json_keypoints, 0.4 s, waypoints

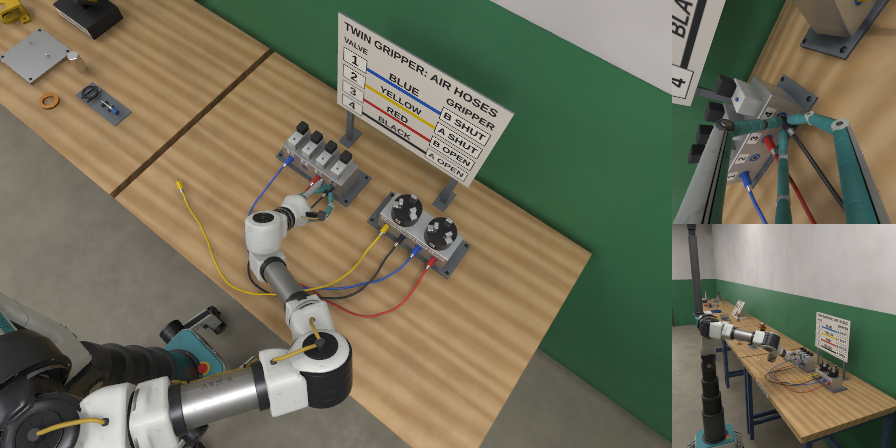R 707 -91 933, 80 8 -59, -59 -6 -81, 10, tips 0 -8 197, 12 5 198, -12 6 199. Camera 319 -464 1998, 29 25 -92, 67 -74 1
{"arm": {"points": [610.3, -100.5, 1004.2, 715.5, -89.7, 945.5, 697.6, -91.6, 920.9], "thumb": [0.0, -8.2, 197.1], "index": [11.7, 5.4, 198.4], "middle": [-12.5, 5.7, 199.5]}}

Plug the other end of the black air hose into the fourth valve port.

{"arm": {"points": [611.8, -101.1, 1004.8, 719.2, -90.3, 949.1, 697.4, -92.7, 919.1], "thumb": [0.0, -11.9, 197.1], "index": [14.2, 6.5, 198.5], "middle": [-15.6, 6.9, 199.6]}}
